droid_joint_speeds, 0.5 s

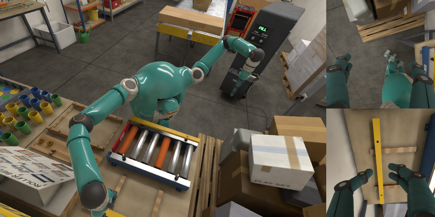R joints 86 78 -64 63 -83 97 51, 525 -487 169, -2 3 -100, -71 70 4, 34, tips 0 -26 145, 12 25 147, -12 26 146. L joints 62 133 -28 117 -47 99 -43, 253 418 337, 0 0 -100, 45 -89 0, 126, tips 0 75 145, 12 -74 147, -12 -74 147. Torso joints 469. Base. Camera 697 -421 930, -56 38 -73, 44 89 12

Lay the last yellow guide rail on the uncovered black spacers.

[-0.03, -0.15, -0.02, -0.09, -0.04, -0.08, 0.03, 0.73, 0.000, 0.000, 0.000, 0.000, 0.000, 0.000, 0.000, 0.000, 0.000, 0.00, 0.00, 0.00, 0.00, 0.00, 0.00, 0.00, 0.00, 0.000, 0.000, 0.000, 0.000, 0.000, 0.000, 0.000, 0.000, 0.000, 0.000, 0.000, 0.000, 0.000]
